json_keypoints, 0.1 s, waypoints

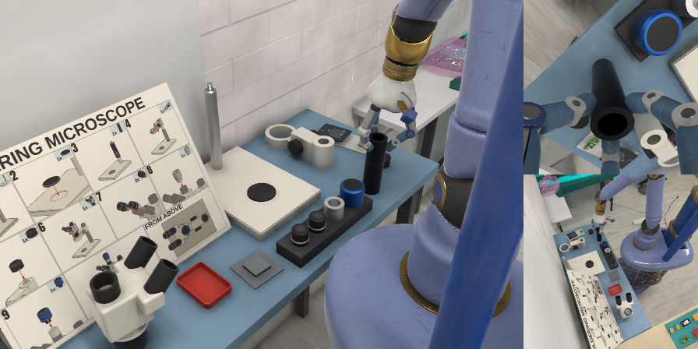R 372 -115 121, 10 9 -99, 80 59 13, 31, tips 0 -23 145, 20 12 145, -21 12 145. Base. Camera -267 510 678, 70 -40 -59, -50 -86 -2
{"arm": {"points": [360.2, -125.0, 240.1, 352.1, -129.4, 117.8, 392.7, -99.7, 124.6], "thumb": [0.0, -23.0, 145.4], "index": [20.2, 11.6, 145.4], "middle": [-20.7, 11.8, 145.4]}, "base": [0.0, 0.0, 0.000]}

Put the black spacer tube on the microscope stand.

{"arm": {"points": [361.4, -124.7, 246.5, 359.6, -124.6, 125.1, 388.0, -103.6, 130.0], "thumb": [0.0, -5.1, 136.5], "index": [-3.7, -1.9, 130.9], "middle": [3.8, -1.7, 130.9]}, "base": [0.3, -0.2, 0.000]}
